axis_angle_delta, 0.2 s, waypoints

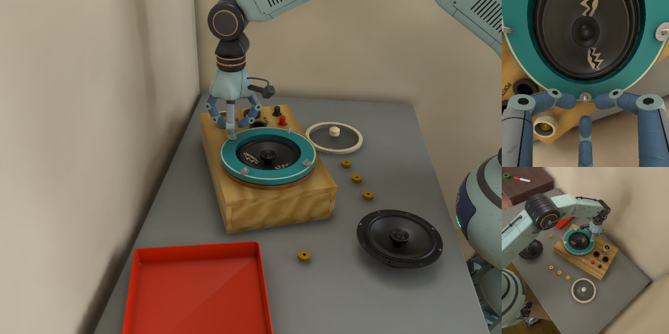R 616 45 143, 0 0 -100, 71 70 -1, 28, tips 0 -22 133, 19 11 132, -19 11 133. Base. Camera 318 918 688, 23 -78 -58, -96 -28 1

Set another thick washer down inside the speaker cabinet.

position: 0.0 0.0 0.0; rotation: 0.42 -0.87 0.26 0.3; gripper: 2.9; thumb: 0.0 0.0 0.0; index: 0.0 0.0 0.0; middle: 0.0 0.0 0.0
base: 0.0 0.0 0.0
